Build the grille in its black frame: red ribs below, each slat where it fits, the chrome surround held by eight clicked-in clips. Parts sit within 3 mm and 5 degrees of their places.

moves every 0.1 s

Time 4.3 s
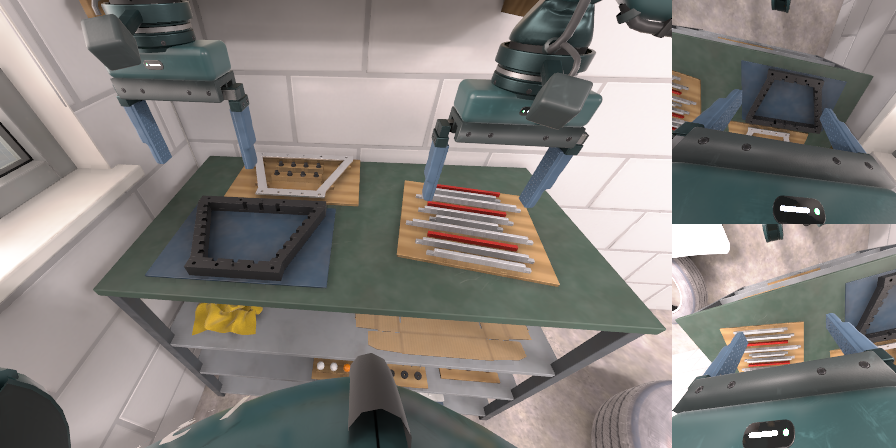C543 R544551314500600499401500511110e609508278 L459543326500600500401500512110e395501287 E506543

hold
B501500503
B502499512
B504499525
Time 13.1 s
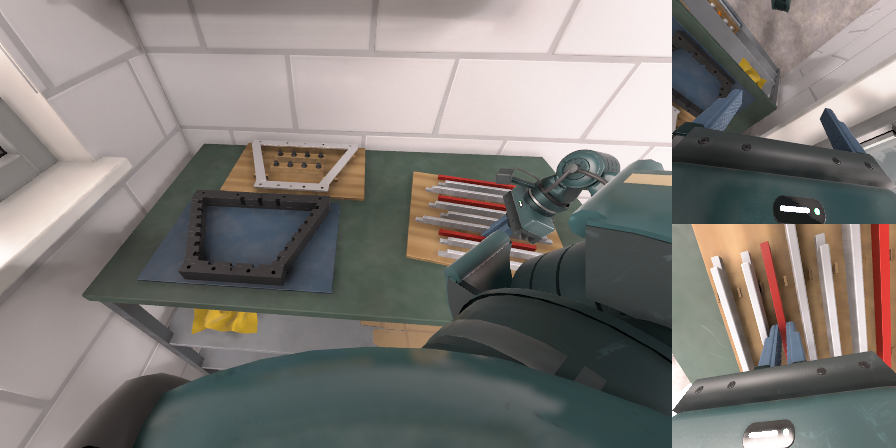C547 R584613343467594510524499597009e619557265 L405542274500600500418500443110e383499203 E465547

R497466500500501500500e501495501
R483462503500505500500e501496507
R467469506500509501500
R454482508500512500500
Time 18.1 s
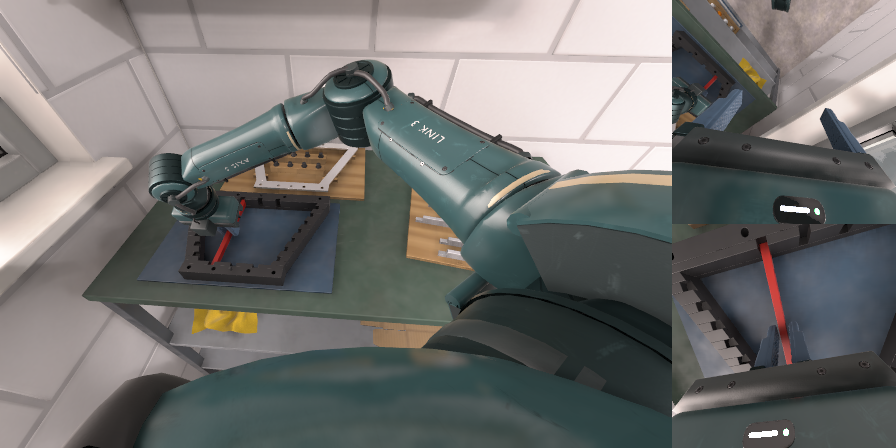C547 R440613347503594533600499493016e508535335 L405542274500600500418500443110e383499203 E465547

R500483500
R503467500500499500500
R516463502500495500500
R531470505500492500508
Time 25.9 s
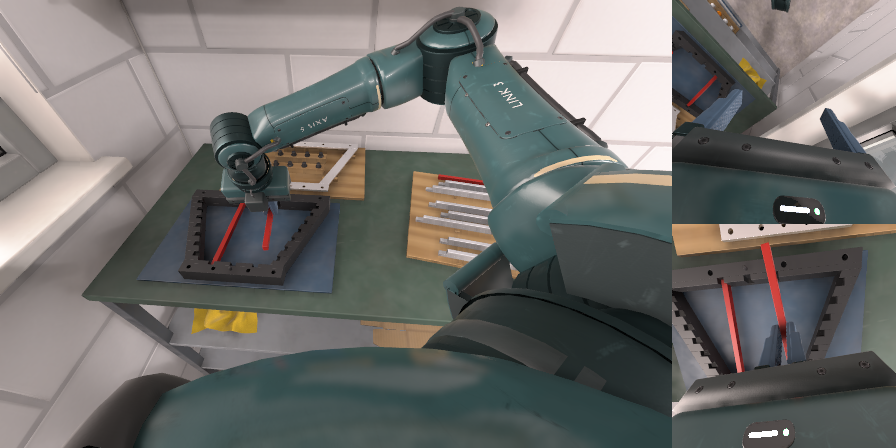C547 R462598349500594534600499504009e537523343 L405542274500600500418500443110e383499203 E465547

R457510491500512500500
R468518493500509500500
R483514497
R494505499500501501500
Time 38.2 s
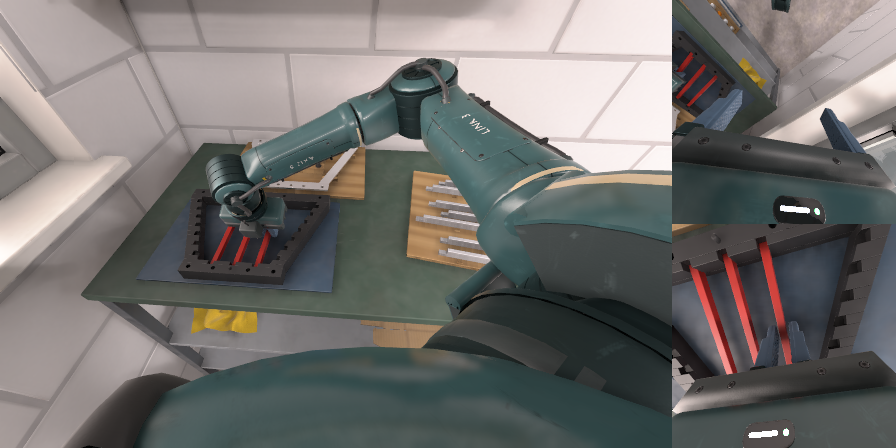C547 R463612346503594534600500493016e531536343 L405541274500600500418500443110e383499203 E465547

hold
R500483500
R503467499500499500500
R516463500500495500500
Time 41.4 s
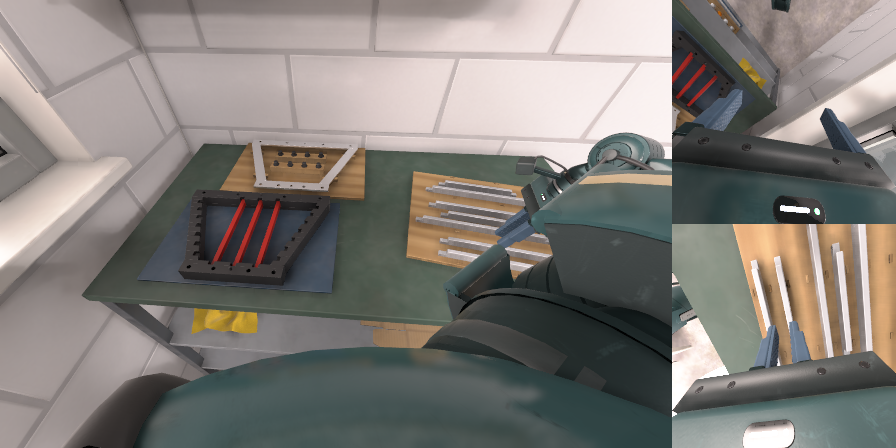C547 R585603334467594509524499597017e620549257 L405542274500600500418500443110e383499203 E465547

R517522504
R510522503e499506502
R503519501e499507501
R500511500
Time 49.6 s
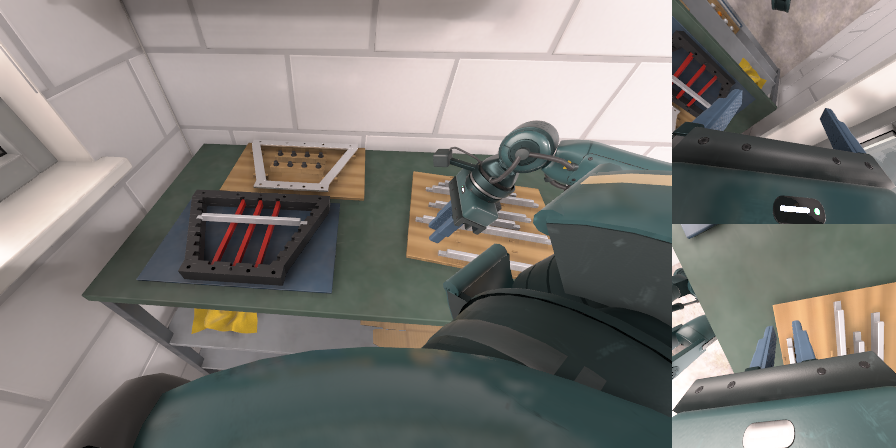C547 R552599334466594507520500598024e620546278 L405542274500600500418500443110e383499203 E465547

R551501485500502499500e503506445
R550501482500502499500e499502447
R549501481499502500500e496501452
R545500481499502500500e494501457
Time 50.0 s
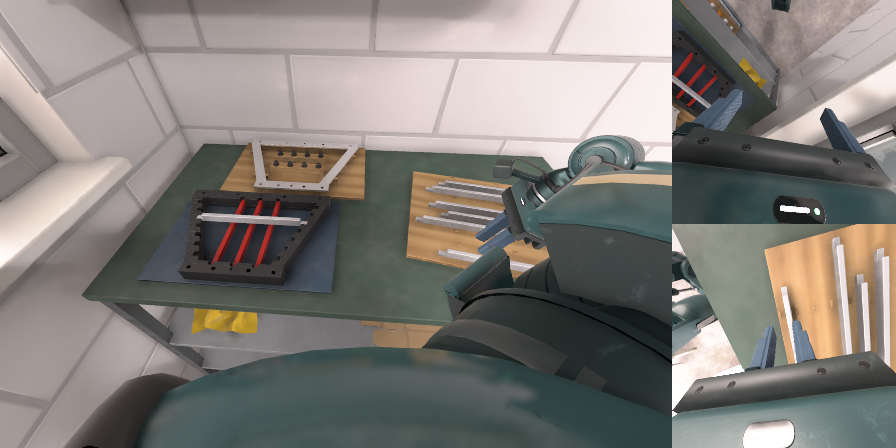C547 R570599328466594509523499597024e620548255 L405542274500600500418500443110e383499203 E465547

R539501483e493501467
R523501489
R508500496
hold
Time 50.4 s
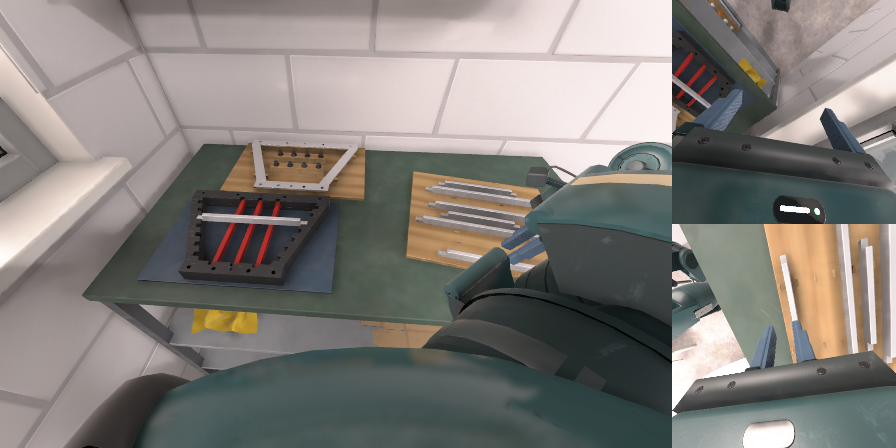C547 R581599323467594509524500597024e618548246 L405542274500600500418500443110e383499203 E465547

hold
R501513508500501500493
R503526514e504498515
R502531512500500500500e505491515
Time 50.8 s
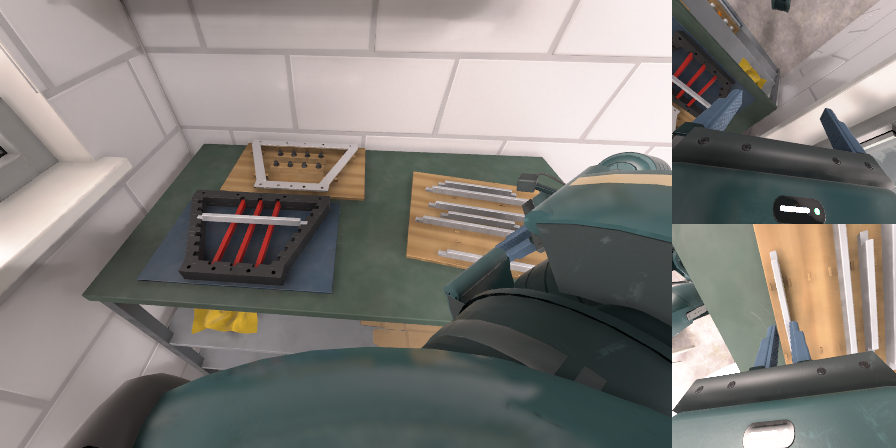C547 R582606327467594509525500597017e619548249 L405542274500600500418500443110e383499203 E465547

R502527505e504487510
R501516501
R500505500
hold
hold
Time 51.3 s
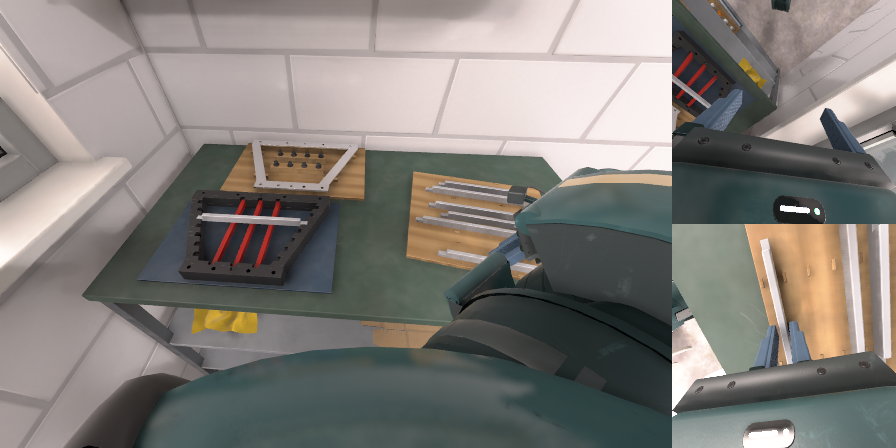C547 R582612328467594509525500597017e620545252 L405542274500600500418500443110e383499203 E465547

R500500500500500500483
hold
R500500500
hold
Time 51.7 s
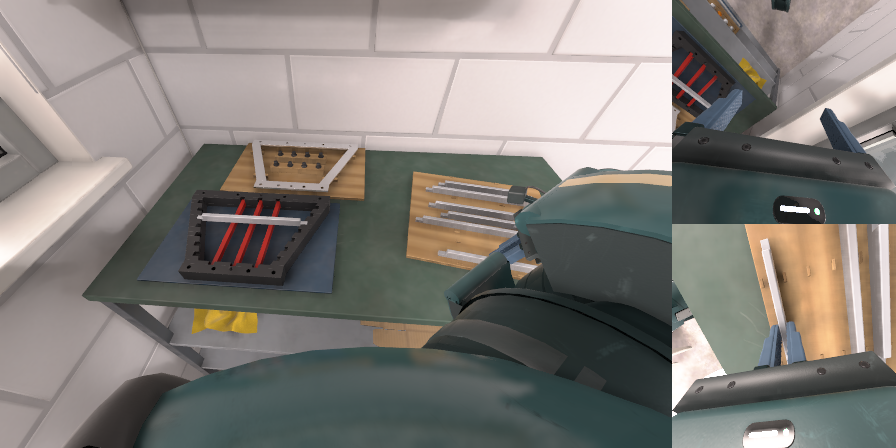C547 R582612327467594509525500597009e620545252 L405542274500600500418500443110e383499203 E465547

hold
hold
R500483500
R497466501
R484462506500499500500e502494508
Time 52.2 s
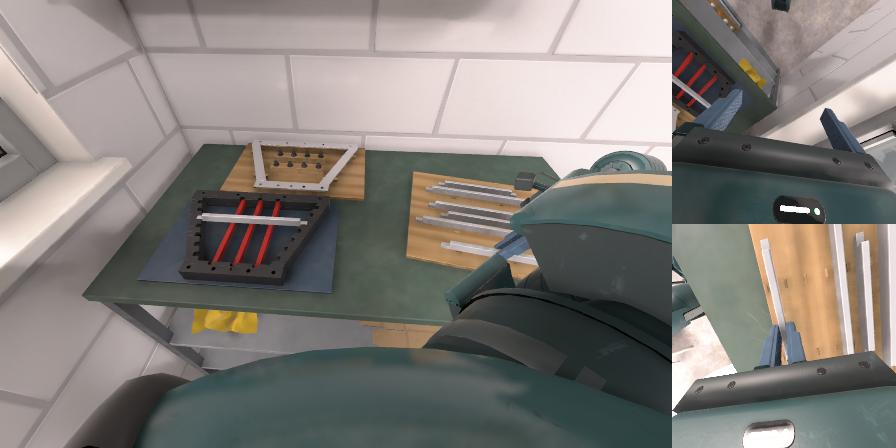C547 R581603328467594509525500597009e620543252 L405542274500600500418500443110e383499203 E465547

R469469512
R457482517500498500500
R450493518500498500500
R447499517500498500500e500499551
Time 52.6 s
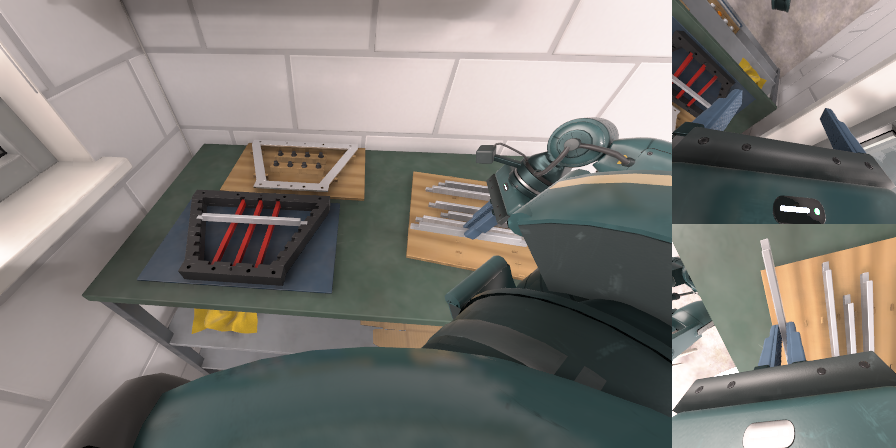C547 R565597334467594508522500598009e622541265 L405542274500600500418500443110e383499203 E465547

R446500514500498500500e496501553
R445500512501498501500
R445499510501498501500
R445499507500498500500
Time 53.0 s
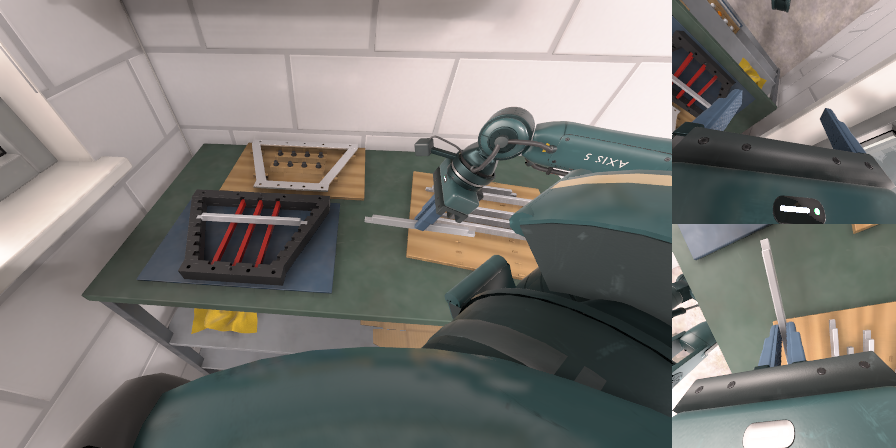C547 R539596339467594506519500598009e619540289 L405541274500600500418500443110e383499203 E465547

R445499505500498500500
R445500503500498500500
R444500502500498501500
R444499501500498501500
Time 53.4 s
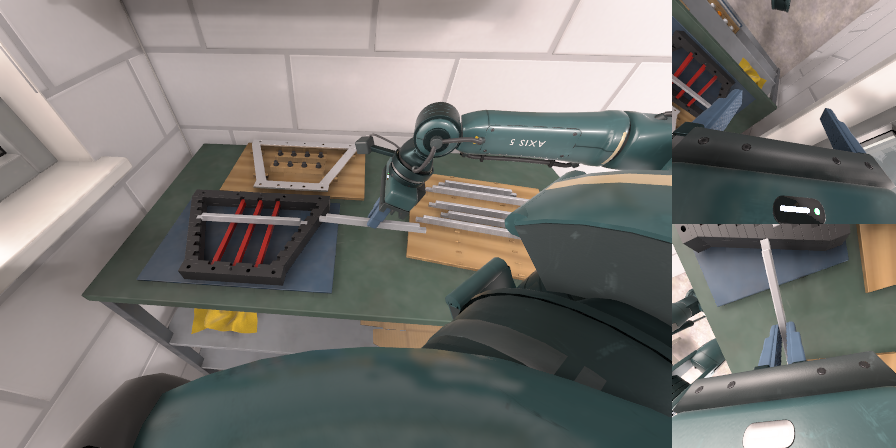C547 R515597340467594505516501599009e607538313 L405542274500600500418500443110e383499203 E465547

R444499501500498501500
R444499501501498500500e454494543 Le500500501
R444499500501498500500e451492539
R444499500500498501500
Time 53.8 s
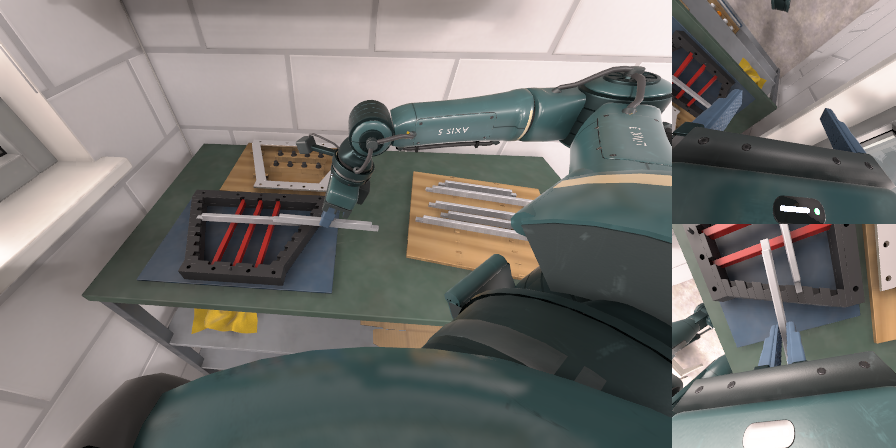C547 R491597340467594504513500599009e587536332 L405542274500600500418500443110e383499203 E465547

R445500499499498501500
R445500499500498500500
R445499499500498500500
R445499500500498501500
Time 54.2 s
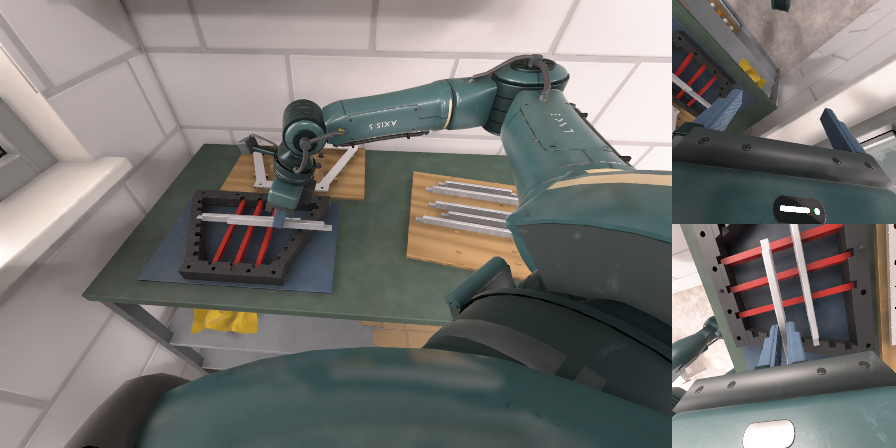C547 R471597340467594503510501599009e563535342 L405542274500600500418500443110e383499203 E465547

R447502500500498501500e449500509
R456510500e454502504
R467518500500499500500
R483514501
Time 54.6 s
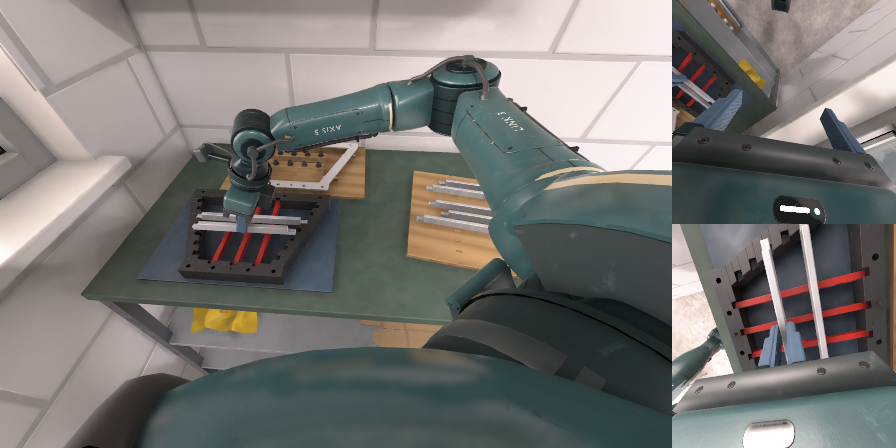C547 R451601339467594501508501600009e544536344 L405541274500600500418500443110e383499203 E465547

R495504501
hold
hold
R500505500
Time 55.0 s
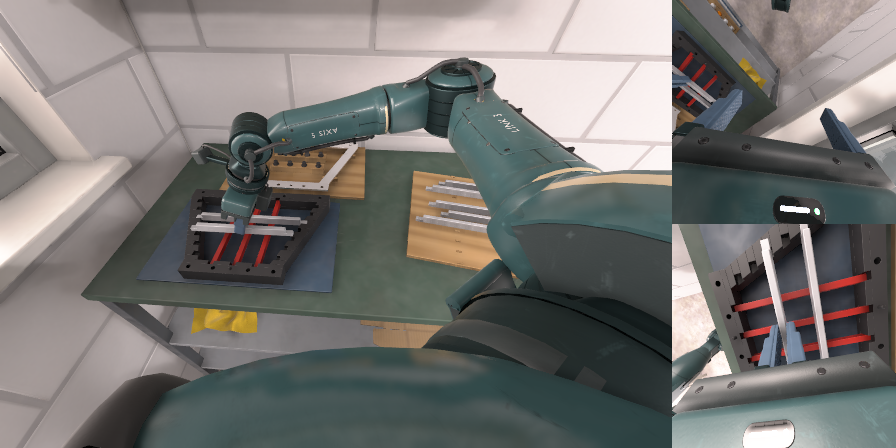C547 R450601340467594502508501600009e542537344 L405541274500600500418500443110e383499203 E465547

R501510500501499501500
R501513500
R501513500500500500500
R500508500
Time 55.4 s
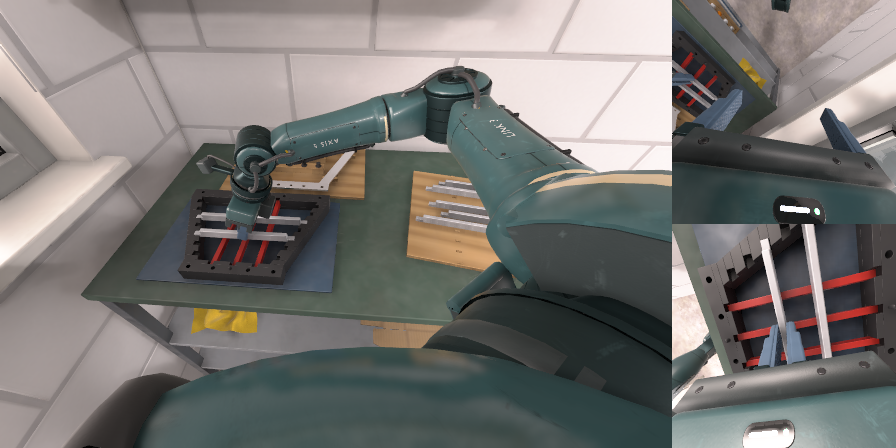C547 R451607340466594502507501600009e543539344 L405541274500600500418500443110e383499203 E465547

R500503500
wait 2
R500500500500500500510
R500500500500500500507
hold
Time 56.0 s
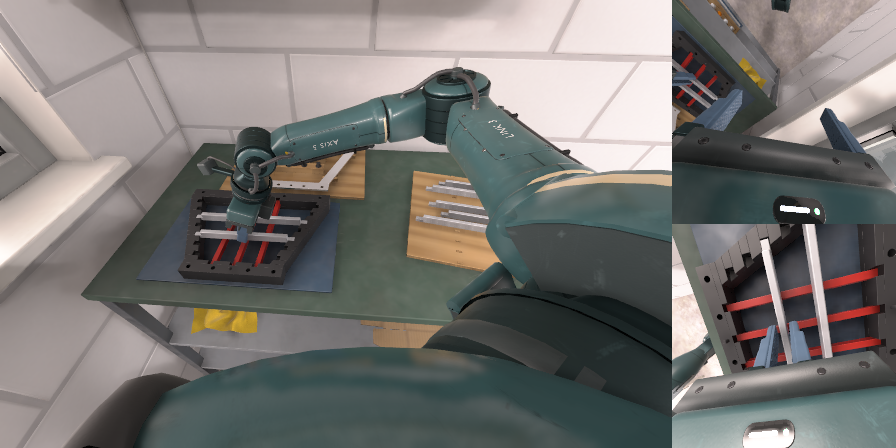C547 R451607340466594502507501600017e542539344 L405541274500600500418500443110e383499203 E465547

hold
hold
hold
R503483500
R510469501500500500508
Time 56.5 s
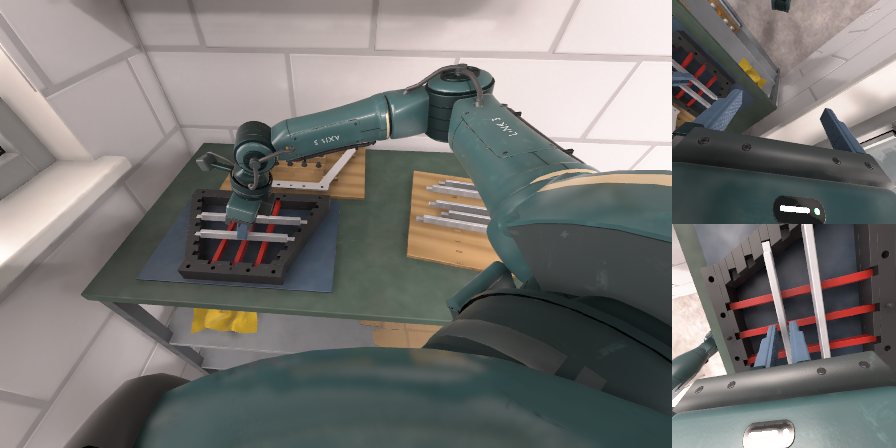C547 R452602340466594502507501600016e543538344 L405541274500600500418500443110e383499203 E465547

R527471502500501500500
R545486503500502500500
R554496504500502500500e553496492
R555500504500502500500e555498488
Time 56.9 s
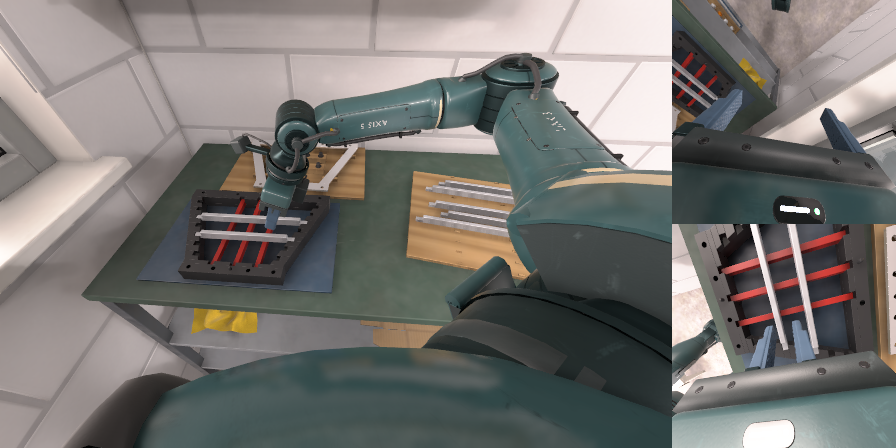C547 R470597341466594503510500600024e560535342 L405542274500600500418500443110e383500203 E465547

R556501503500502500500e554500482
R556502503500502499500
R556502503500502499500
R556501504500502500500
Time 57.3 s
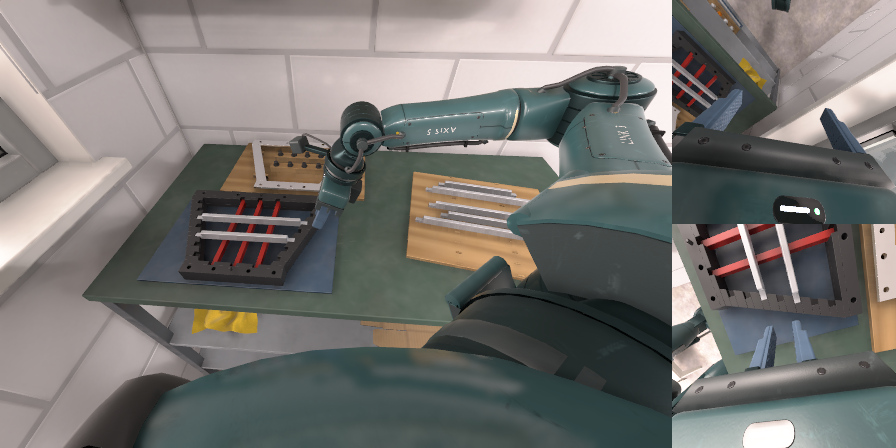C547 R494598342466594505513500599024e584536333 L405542274500600500418500443110e383500203 E465547

R557502504500503500500
R556502504
R556502503500502499500
R556502503500502499500
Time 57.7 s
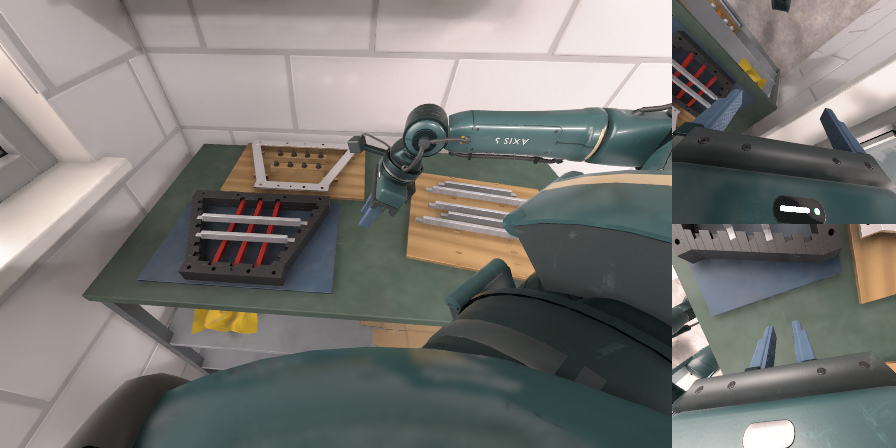C547 R515598344466594506516499599024e604538316 L405542274500600500418500443110e383500203 E465547

R556501503499502499500e532504452
R556501503499502500500e526507453
R556502504500502500500
R556502503500503499500
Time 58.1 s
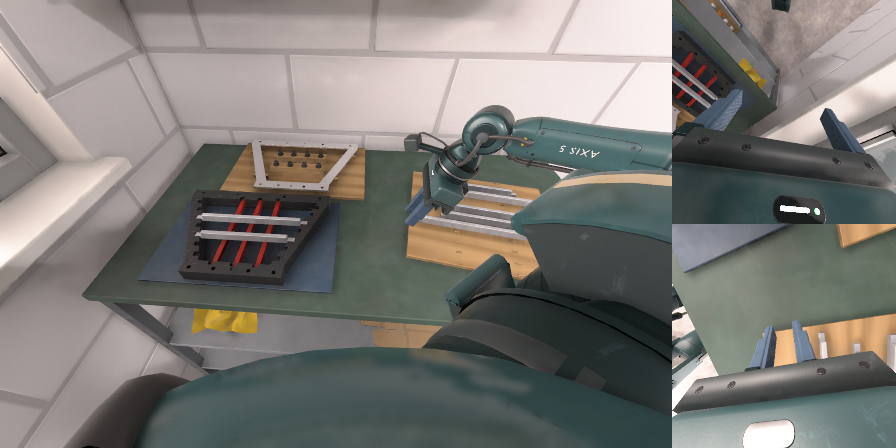C547 R542599346466594507520500598024e616539296 L405542274500600500418500443110e383499203 E465547

R556501503
R556501503500502500500e509504463
R556501503500502500500e507505466
R553502503500502500500e504502474
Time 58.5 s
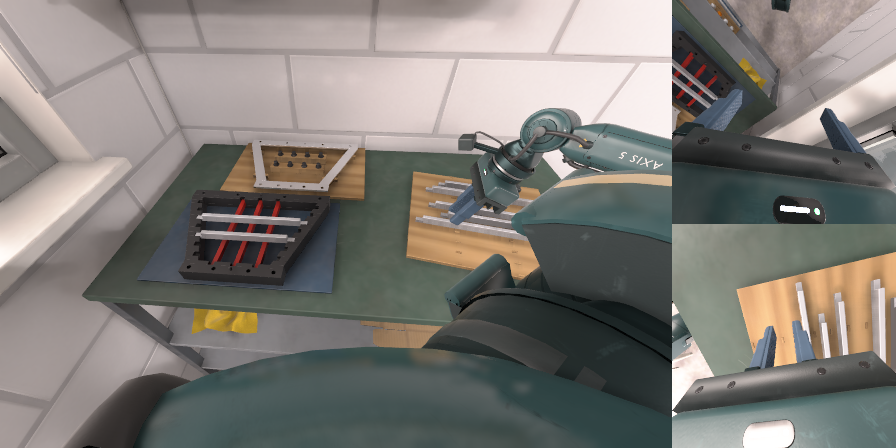C547 R562599347466594508522500597024e621541279 L405542274500600500418500443110e383499203 E465547

R544501503500502499500e502503482
R533500502e501502488
R518501501500501500500
hold
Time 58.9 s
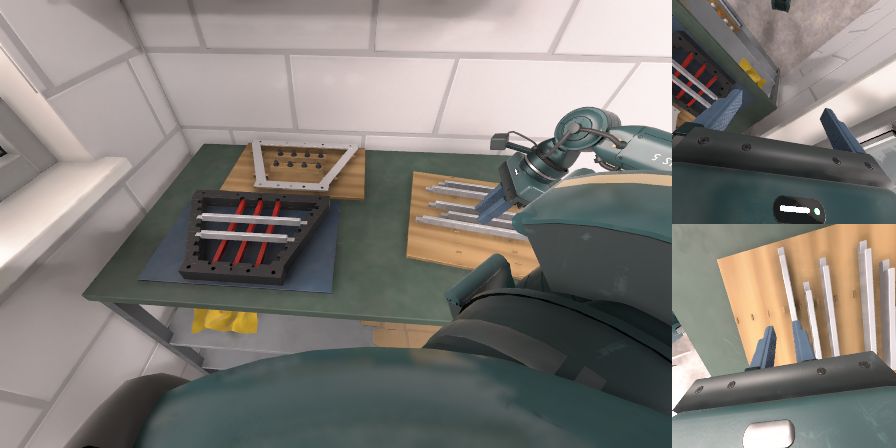C547 R577599348467594509524499597024e621541273 L405542274500600500418500443110e383499203 E465547

hold
hold
hold
R502513507500500500493
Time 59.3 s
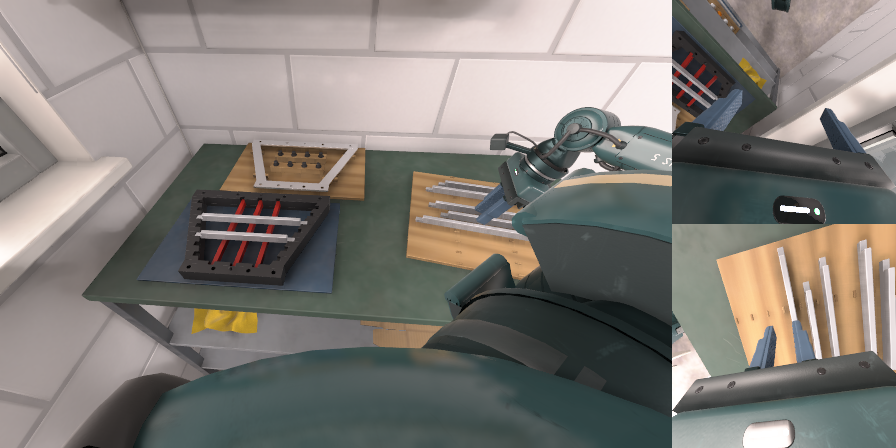C547 R577600348467594509525499597024e621541273 L405542274500600500418500443110e383499203 E465547

R503526513
R503530511
R501526505500500499500
R500516501
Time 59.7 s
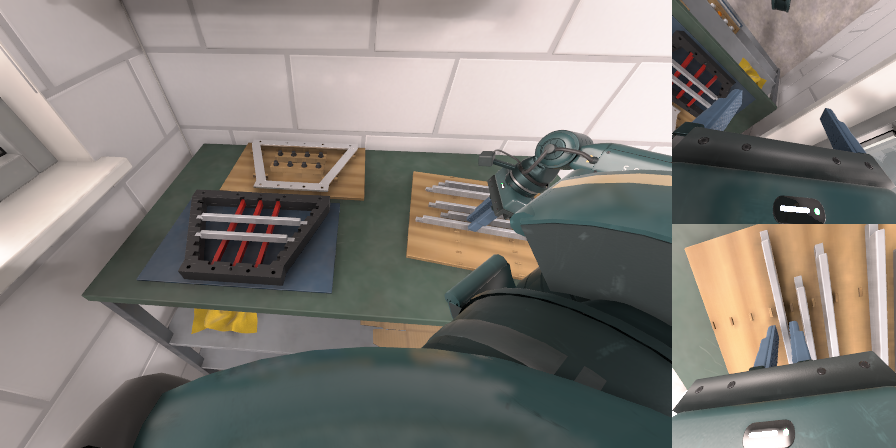C547 R578611352467594509524500597017e621541279 L405542274500600500418500443110e383499203 E465547

hold
hold
hold
R501500500500500500483
hold
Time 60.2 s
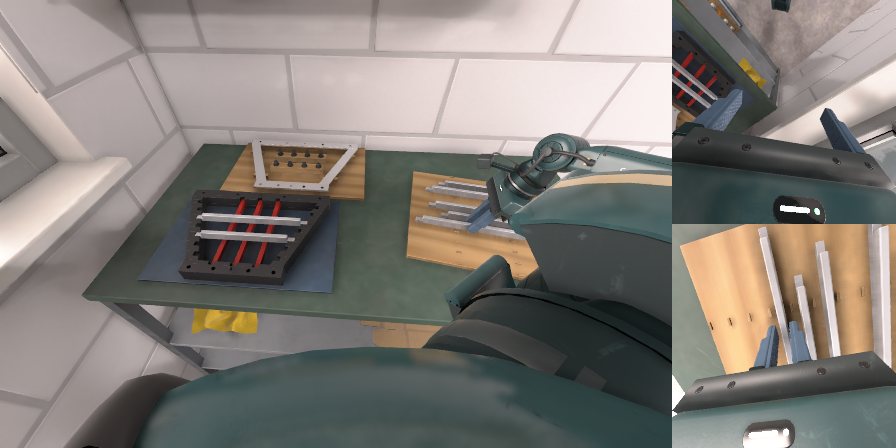C547 R578612352467594509525499597017e621541279 L405542274500600500418500443110e383499203 E465547

R500500500
hold
hold
hold
hold
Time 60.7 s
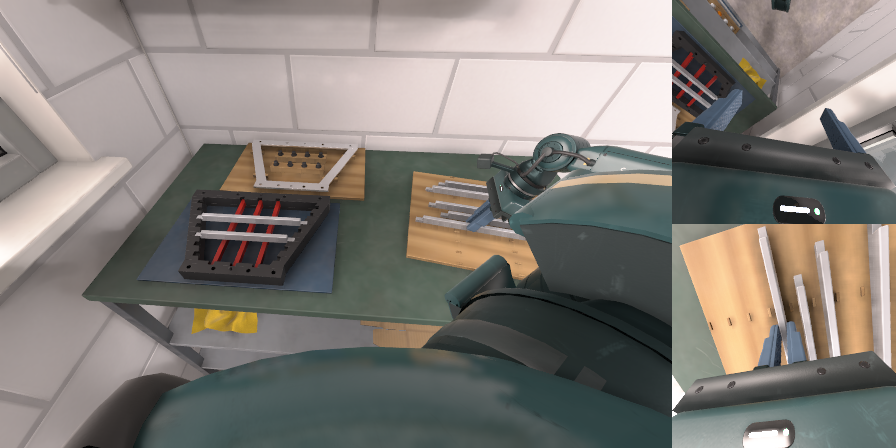C547 R578612352467594509525499597009e621541279 L405542274500600500418500443110e383499203 E465547

hold
hold
hold
R500483500e501503494
R497466500
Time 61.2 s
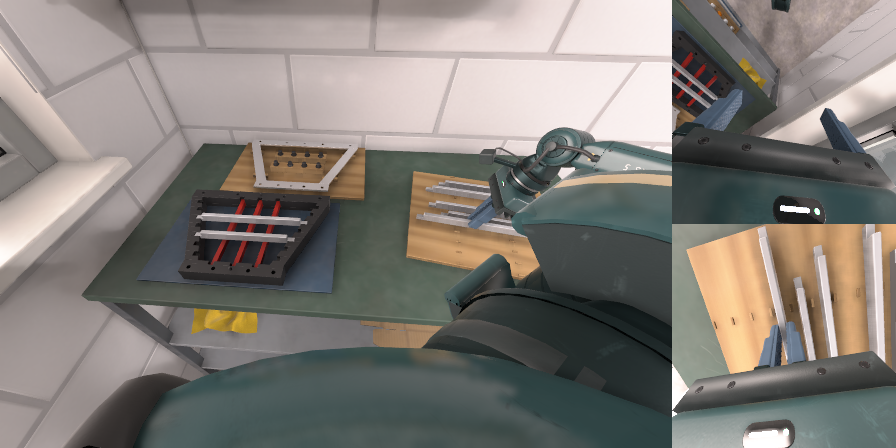C547 R578609352467594509525499597009e621541278 L405542274500600500418500443110e383499203 E465547

R483462502500499500500
R467470503
R454483506500498500500
R447494507500498500500
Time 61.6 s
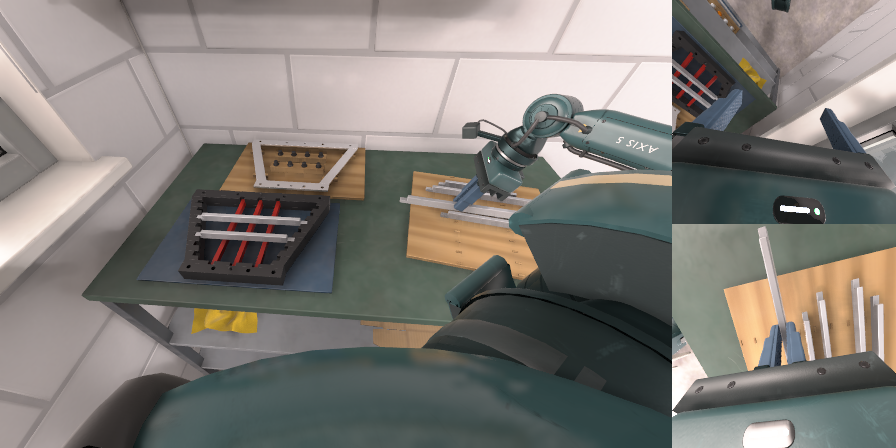C547 R563597354467594508523499597009e620540283 L405541274500600500418500443110e383499203 E465547

R445499507500498500500e490499536
R445500506500498501500e486500539
R444499506500498501500e483498541
R445500506500498500500
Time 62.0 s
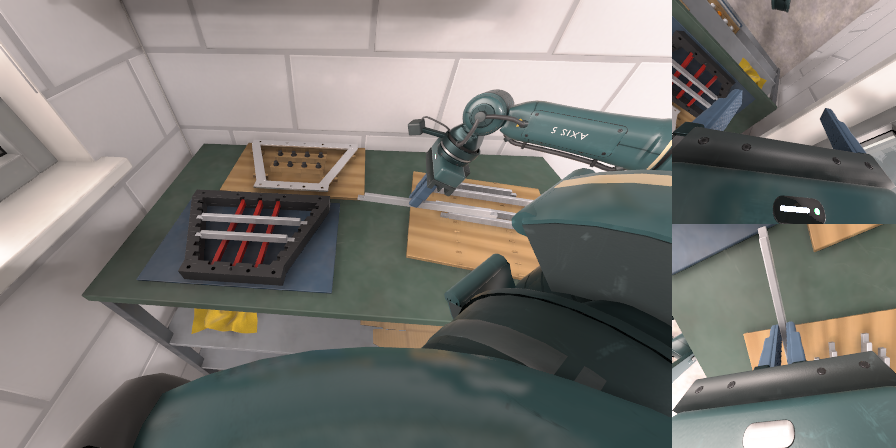C547 R542597356467594507520500598009e614539300 L405542274500600500418500443110e383499203 E465547

R445500507500498500500
R445499507500498500500
R445499506500498500500
R445499506501498501500
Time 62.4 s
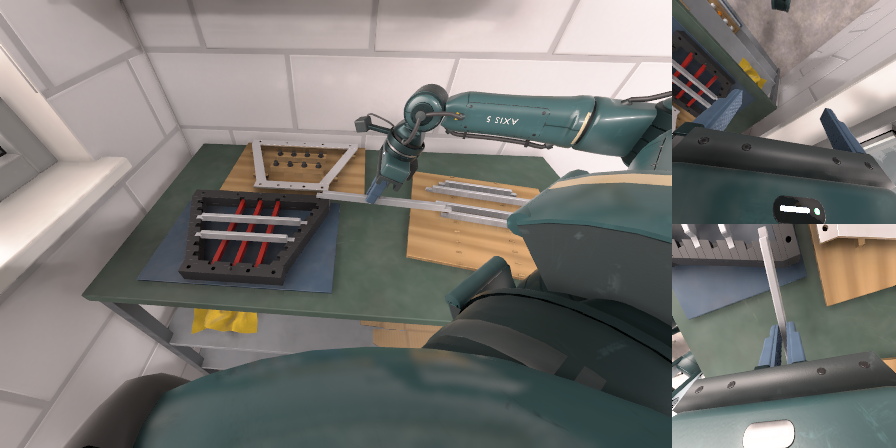C547 R519597358467594505517500599009e602537319 L405542274500600500418500443110e383499203 E465547

R444499506501498501500
R445499506500498500500e457495534
R445499506500498500500e454494531
R445499506500498500500e453495527
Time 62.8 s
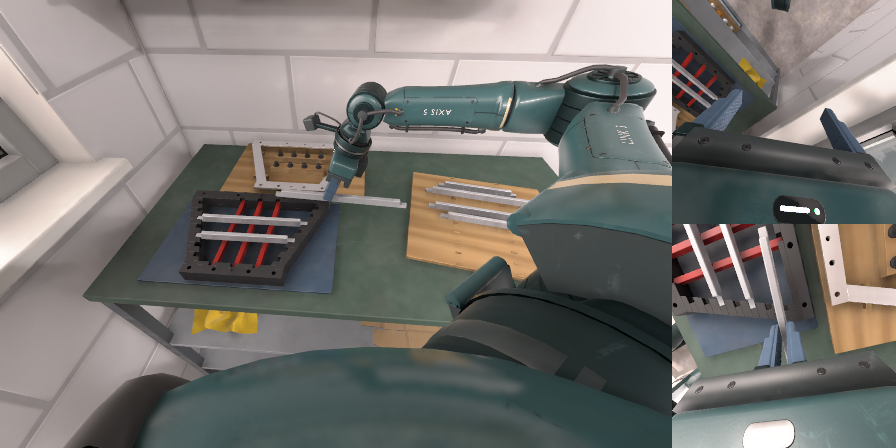C547 R492597361467594504514500599009e583536334 L405542274500600500418500443110e383499203 E465547

R445500506500498500500e452497523
R445499506500498501500
R445499506500498501500
R445499506500498500500
